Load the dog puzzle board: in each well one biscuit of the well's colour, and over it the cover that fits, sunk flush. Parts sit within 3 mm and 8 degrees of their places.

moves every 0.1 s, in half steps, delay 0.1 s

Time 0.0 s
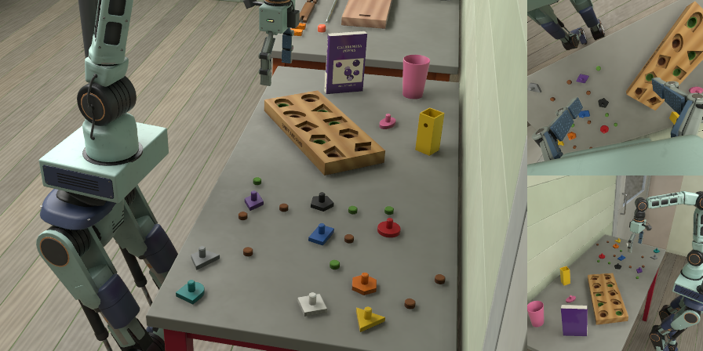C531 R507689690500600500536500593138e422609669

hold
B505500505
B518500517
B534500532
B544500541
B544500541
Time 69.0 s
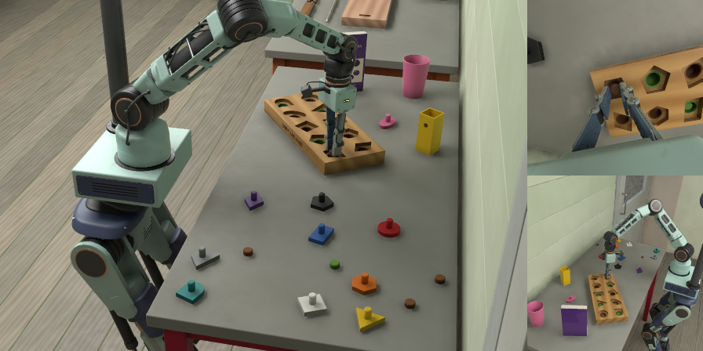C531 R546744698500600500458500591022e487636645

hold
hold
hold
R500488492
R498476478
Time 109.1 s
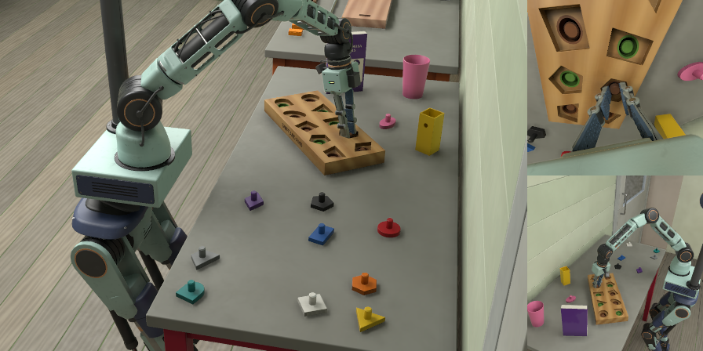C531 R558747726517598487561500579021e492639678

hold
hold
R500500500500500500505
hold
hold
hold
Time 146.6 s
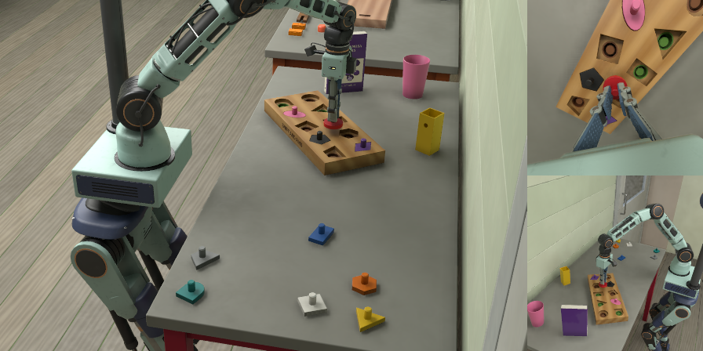C531 R547735731500600499532501595015e486632675

R471500620e511528563
R473500620e512534565
R472500618e508538573
R474500615e502542576
R474502611
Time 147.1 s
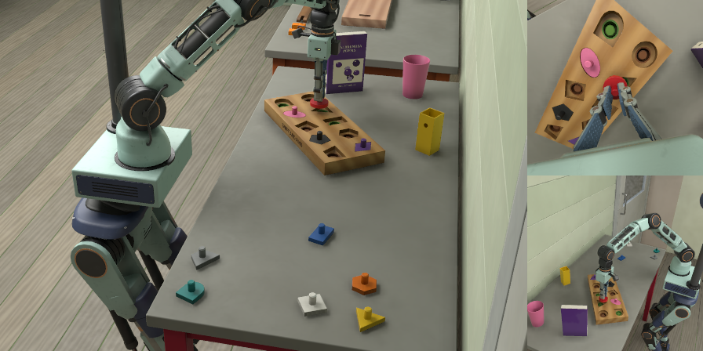C531 R539735764500600499532501595015e489641694

R477506596
R485514564
R492518538
R498512515
hold
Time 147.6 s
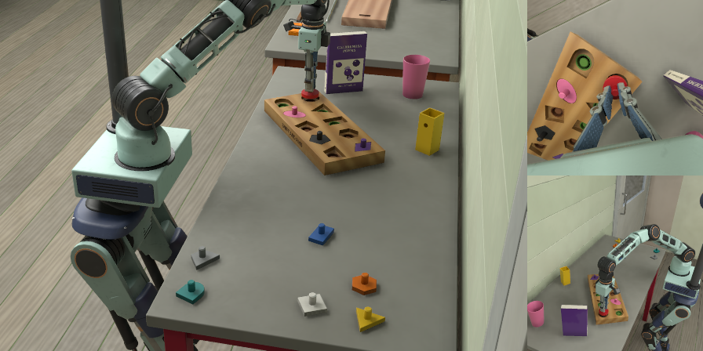C531 R535738783500600499532501595015e488652711

R500500500
hold
hold
R500504500
R502508499
R502510501
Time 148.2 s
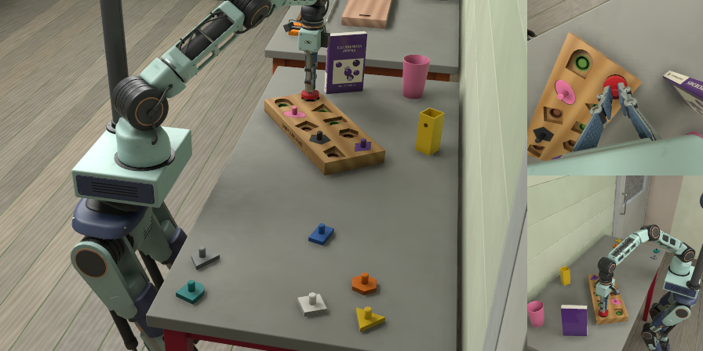C531 R535739783500600500532500595015e488652711

R502510499
R500508500
R500508500
R500510500
R500510500
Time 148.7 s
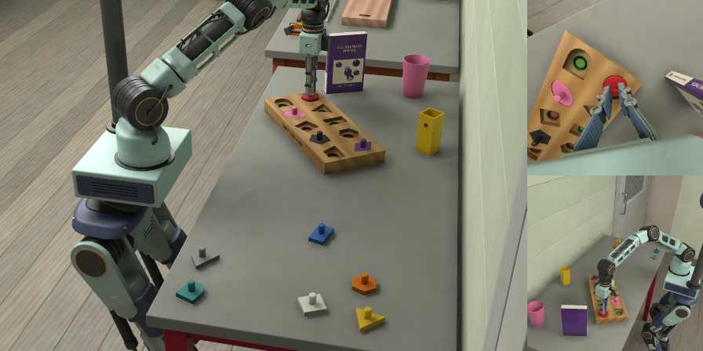C531 R535741784500600500532500595015e489653711

R500508500
R500508500
R500506500
hold
hold
R500502500500500500511
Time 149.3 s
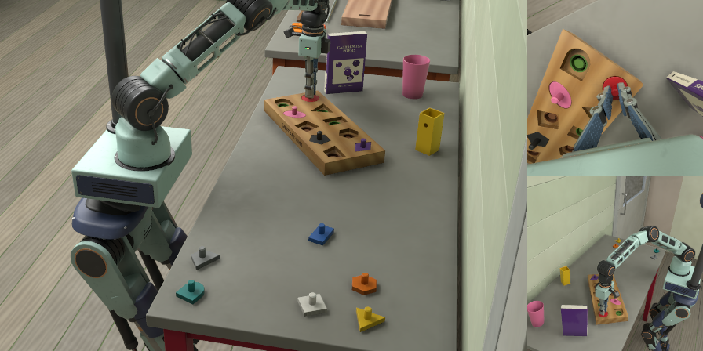C531 R535743784500600500532500595015e489654711

hold
hold
hold
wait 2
R500482500
R499460498
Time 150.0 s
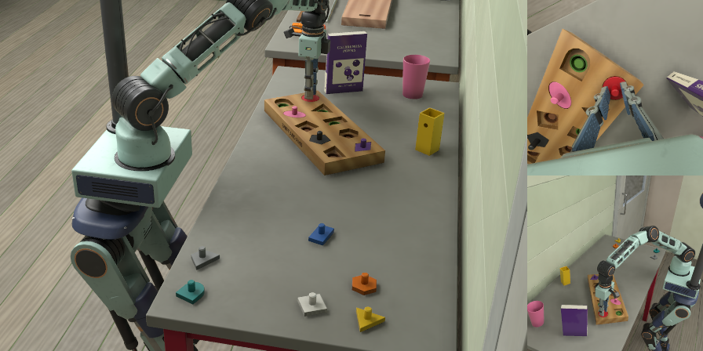C531 R535744783500600500532500595026e489654711

R498430494
R499416480500500500512
R498432440
R500464401500498500500e491432415
R500490380e490434403
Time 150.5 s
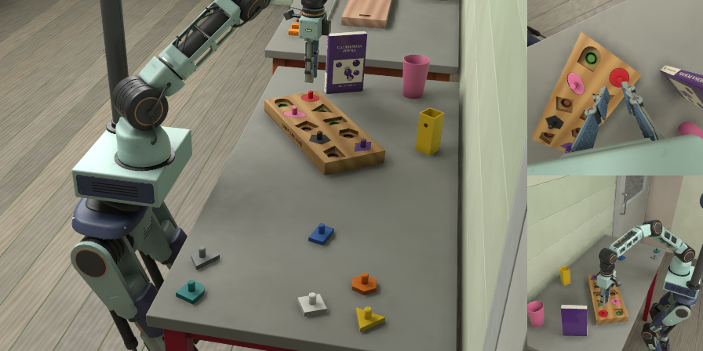C531 R535727777501600500532500595035e485644705

R499504376499496502500
R497510376499496502500
R497512376498496501500
R498512374498496501500
R498512372499496502500
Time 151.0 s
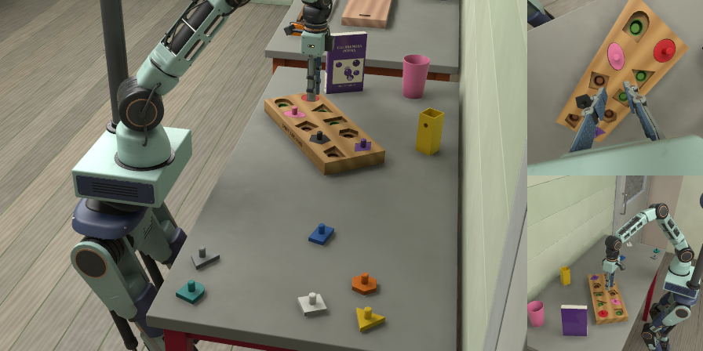C531 R534727744501600500528500596038e479628681

R498510374499496502500e469472434
R498510374498496501500
R498512374500496500500
R500512378500496500500
R499512376498496501500
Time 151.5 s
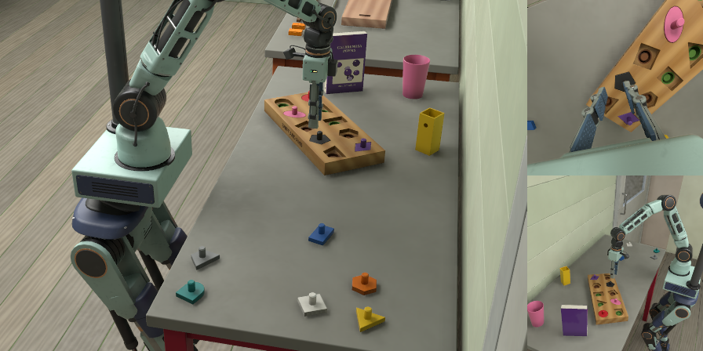C531 R534730709501600501525499597038e469619664

R499510376498496501500
R498510374498496501500
R499512376498496501500
R499512376498496501500e484500457
R498512374499496502500
